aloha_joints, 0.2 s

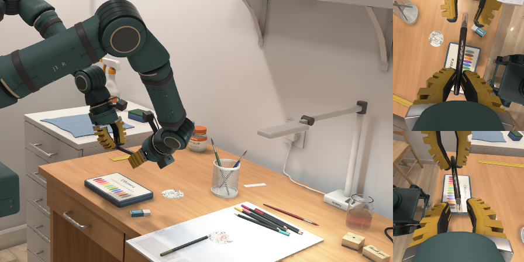R joints 20 46 3 101 -138 -49 -152, 546 -157 149, 5 80 -60, 98 9 20, 32. L joints 3 50 27 112 109 -24 -10, 532 -43 159, 22 -34 -91, -97 -8 -21, 10. Torso joints 109. Camera -314 -1298 672, 65 70 -29, 75 -66 7
[0.052, 0.867, 0.466, 1.948, 1.904, -0.418, -0.179, 0.11, 0.351, 0.803, 0.047, 1.770, -2.414, -0.855, -2.655, 0.36, 0.109]

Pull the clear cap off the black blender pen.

[0.052, 0.867, 0.467, 1.948, 1.904, -0.418, -0.179, 0.10, 0.347, 0.814, 0.053, 1.773, -2.406, -0.838, -2.661, 0.35, 0.109]
